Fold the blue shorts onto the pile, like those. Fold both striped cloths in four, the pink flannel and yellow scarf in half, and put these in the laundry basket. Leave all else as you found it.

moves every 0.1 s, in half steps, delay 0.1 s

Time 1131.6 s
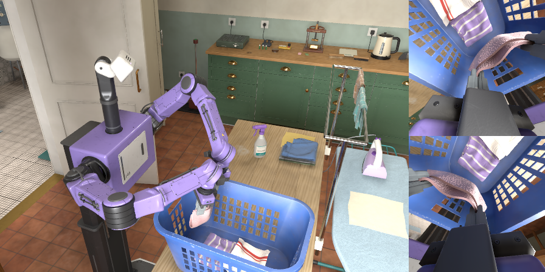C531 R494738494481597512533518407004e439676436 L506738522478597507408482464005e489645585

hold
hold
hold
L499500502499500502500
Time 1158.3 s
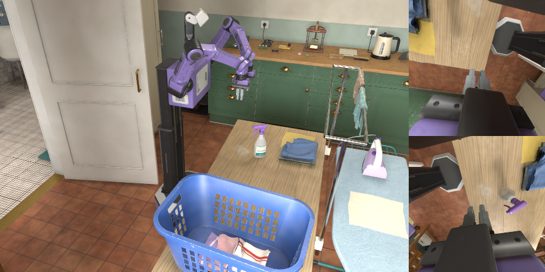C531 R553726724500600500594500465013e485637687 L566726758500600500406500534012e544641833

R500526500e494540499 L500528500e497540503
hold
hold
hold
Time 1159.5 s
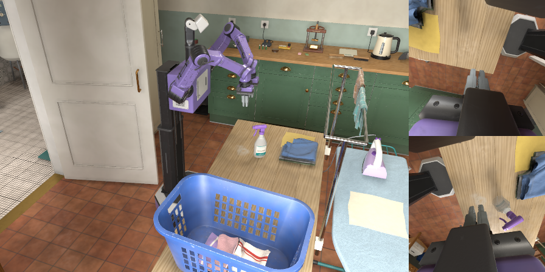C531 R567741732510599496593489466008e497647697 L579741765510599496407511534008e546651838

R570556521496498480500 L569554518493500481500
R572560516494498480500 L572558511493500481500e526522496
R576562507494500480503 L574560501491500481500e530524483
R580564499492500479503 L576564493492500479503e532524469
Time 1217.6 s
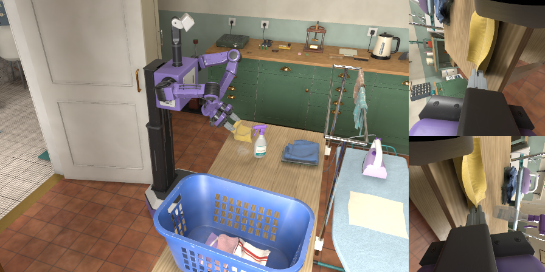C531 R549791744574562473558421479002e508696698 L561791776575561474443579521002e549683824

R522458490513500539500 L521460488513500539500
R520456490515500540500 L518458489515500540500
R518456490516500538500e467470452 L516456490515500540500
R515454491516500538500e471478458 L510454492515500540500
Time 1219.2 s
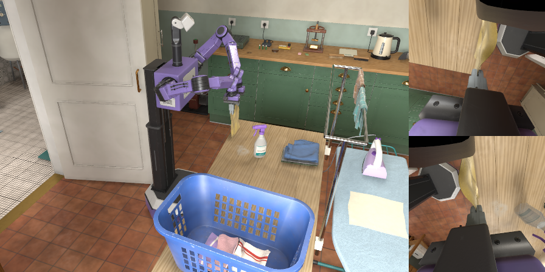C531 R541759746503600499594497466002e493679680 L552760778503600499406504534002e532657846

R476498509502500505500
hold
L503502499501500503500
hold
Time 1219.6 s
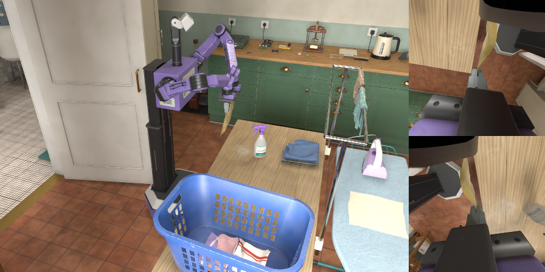C531 R536759747500600500594500466002e493678680 L548759779501600500406501534002e531656846

hold
hold
hold
L498500499
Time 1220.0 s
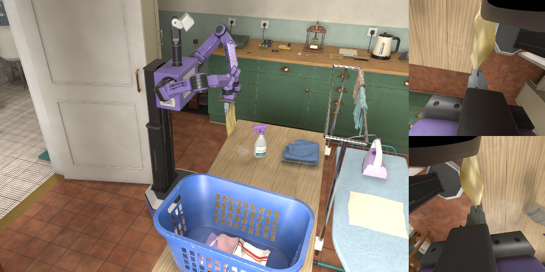C531 R536759747500600500594500466002e493678680 L548759779500600500406500534002e531656846

hold
hold
hold
hold
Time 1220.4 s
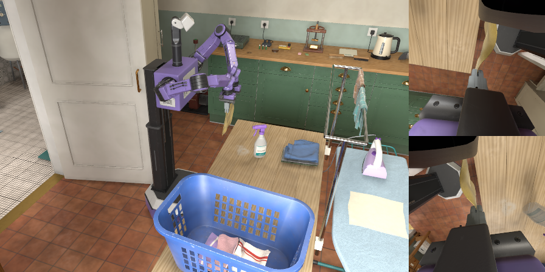C531 R536759747500600500594500466002e493678680 L548759779500600500406500534002e531656846

hold
hold
hold
hold
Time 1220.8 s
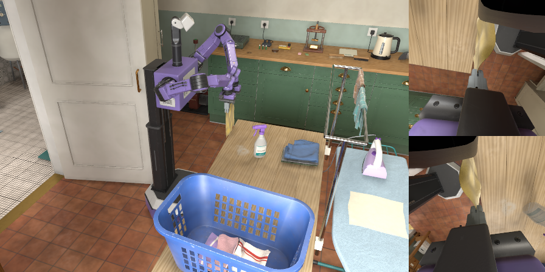C531 R536759747500600500594500466002e493678680 L548759779500600500406500534002e531656846

hold
hold
hold
hold
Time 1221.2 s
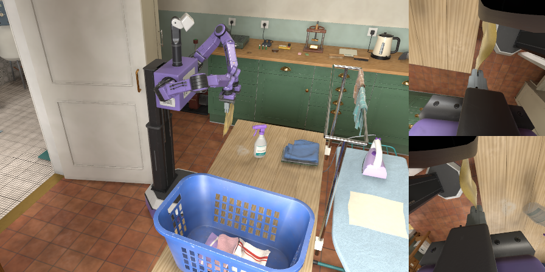C531 R536759747500600500594500466002e493678680 L548759779500600500406500534002e531656846

hold
hold
hold
hold
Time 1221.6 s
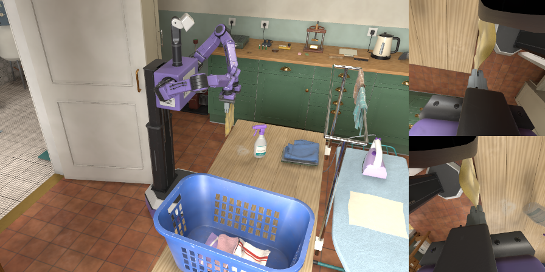C531 R536759747500600500594500466002e493678680 L548759779500600500406500534002e531656846

hold
hold
hold
hold
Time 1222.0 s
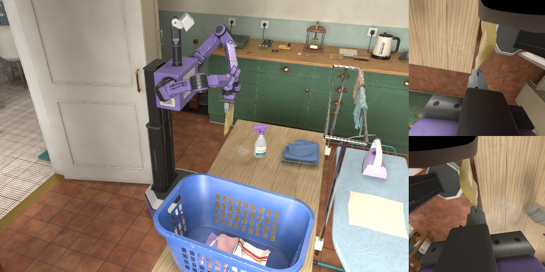C531 R536759747500600500594500466002e493678680 L548759779500600500406500534002e531656846

hold
hold
hold
hold
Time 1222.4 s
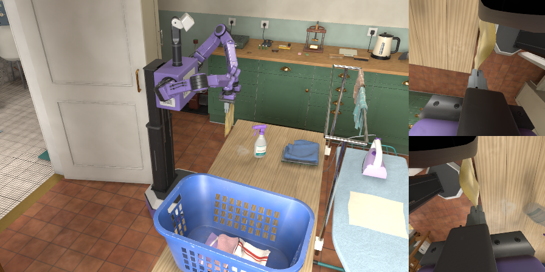C531 R536759747500600500594500466002e493678680 L548759779500600500406500534002e531656846

hold
hold
R500502500 L500502500
R500516500e506516496 L500516500
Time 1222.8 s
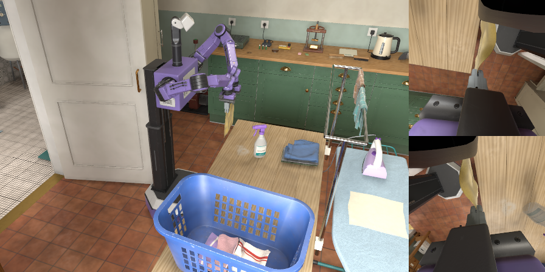C531 R536759747500600500594500466002e493678680 L548759779500600500406500534002e531656846

R501534498 L500534500
R503542499 L503544499
R505542498 L506542496
R513534495 L513534495
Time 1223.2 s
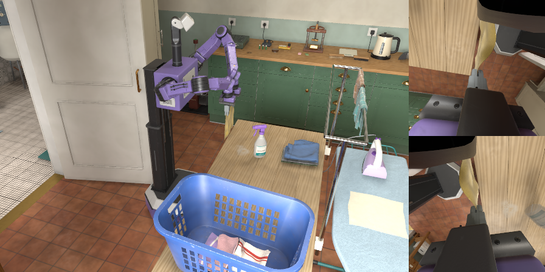C531 R536765747500600500594500466002e495682680 L548766779500600501406500534002e534658843

R521528492 L521526492
R540520485 L540520485e525526489
R556518479 L555518481
R564522476e515532505 L563522478498500499500
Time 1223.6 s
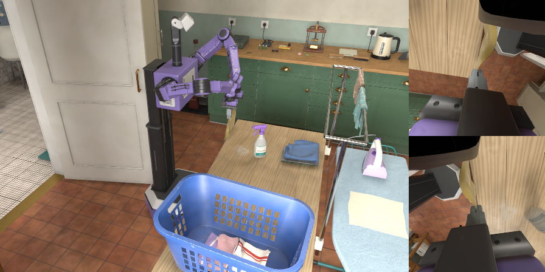C531 R543770745500600500594500466002e497686681 L554770777500600500406500534002e538663840

R558528478499500497500e518534508 L560528479499500497500
R552534482 L553534480498500495500
R548536482498500495500 L548536482498500495500
R542538484497500492500 L542536484497500492500
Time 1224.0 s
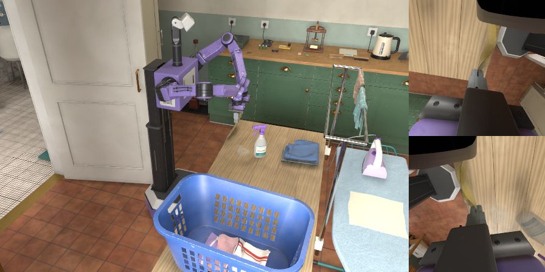C531 R553776741501600500594499466002e500692683 L565776773502600500406502534002e543668835

R540538485496500489500 L542536486496500489500
R539534487497500488500 L537534486496500489500
R534532487497500488500e507524503 L534532487496500489500
R530530487496500489500 L530530487496500489500
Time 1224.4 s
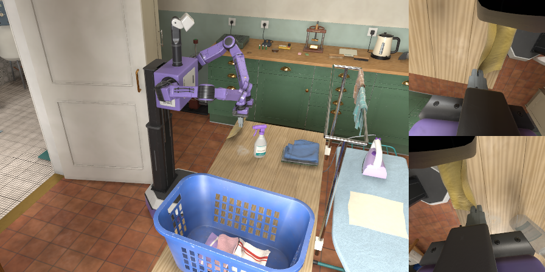C531 R561783738508600497594491466002e502696684 L572783770508600498406508534002e545673830

R527528490496500489500 L527528490496500489500
R518518495 L516518494497500492500
L507508499
hold
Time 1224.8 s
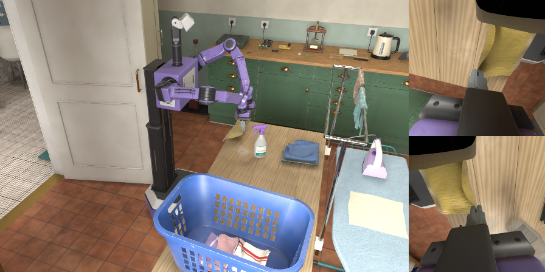C531 R564787737513599495593487466002e503698685 L576787769513599496407513534002e546674828

hold
hold
hold
hold
hold
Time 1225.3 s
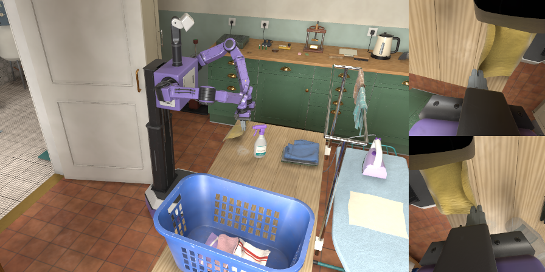C531 R564787737513599495593486466002e503698685 L576787769513599496407514534002e546674828

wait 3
R506504496 L507504499
R511510494501500503500 L513508495500500504500
R519514493502500505500 L519514491501500507500
R523518493503500508500 L524516491503500508500
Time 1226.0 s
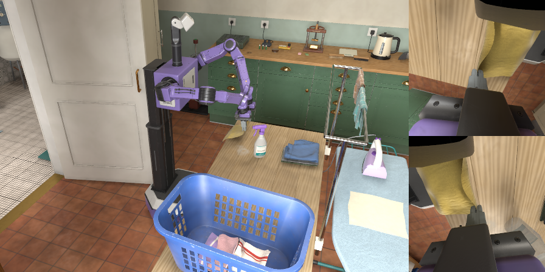C531 R566788736512599496593487466002e504700686 L577788769512599496407512534002e547677827

R528518491504500511500 L528520491503500508500
R529520489504500511500 L529520489505500509500
R529518489505500509500 L528518491504500511500
R527516490503500508500 L526516492504500511500
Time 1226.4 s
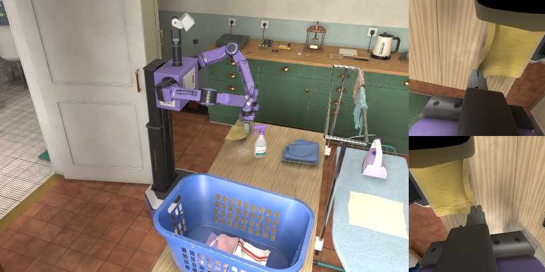C531 R571791735505600498594494466002e506705690 L583791767506600498406506534002e550684825

R524512491503500508500 L521512492503500508500
R518510495501500507500 L514510493502500505500
R511506496 L508506497
R503502499502500501500 L503502499
